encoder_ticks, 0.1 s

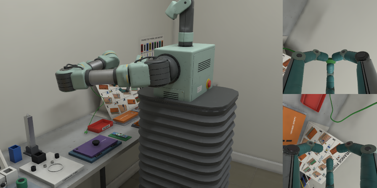R joints 46 28 -45 134 78 -144 114, 525 -154 238, 73 0 -68, 68 0 73, 35, tips 0 -26 133, 22 13 132, -22 13 133. L joints 82 26 -81 123 63 -122 18, 599 75 346, 91 0 -42, 14 95 29, 13, tips 0 14 131, 11 -6 131, -15 -8 132. Torso joints 386. Base. Camera -464 1117 679, 52 -81 -29, -84 -54 0
2575,2372,1535,3569,2930,406,3342,35,0,-26,133,22,13,132,-22,13,133,2985,2348,1125,3447,2769,658,2255,13,0,14,131,11,-6,131,-15,-8,132,386,0,0,2048

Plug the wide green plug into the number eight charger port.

2578,2365,1526,3571,2941,389,3362,35,0,-26,133,22,13,132,-23,13,132,3038,2343,1055,3487,2672,613,2126,0,0,8,127,0,-3,124,0,-1,122,386,0,0,2048
